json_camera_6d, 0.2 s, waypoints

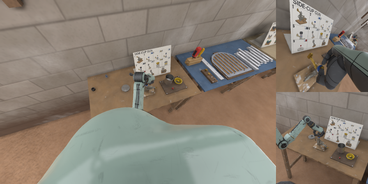R 80 -73 850, 0 49 87, 67 -64 37, 9, tips 22 37 129, 24 76 131, 8 53 87, -13 49 78. Base. Camera 863, 0 -49 -87
{"arm": {"position": [0.080, -0.073, 0.850], "rotation": [-0.739, -0.586, 0.330, 0.673, -0.643, 0.366], "gripper": 0.009, "thumb": [0.022, 0.037, 0.129], "index": [0.024, 0.076, 0.131], "middle": [0.008, 0.053, 0.087], "ring": [-0.013, 0.049, 0.078]}, "base": [0.000, 0.000, 0.000]}

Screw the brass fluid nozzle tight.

{"arm": {"position": [0.082, -0.073, 0.850], "rotation": [-0.864, -0.436, 0.250, 0.503, -0.748, 0.434], "gripper": 0.008, "thumb": [0.022, 0.037, 0.129], "index": [0.024, 0.075, 0.131], "middle": [0.008, 0.053, 0.089], "ring": [-0.014, 0.049, 0.079]}, "base": [0.000, 0.000, 0.000]}
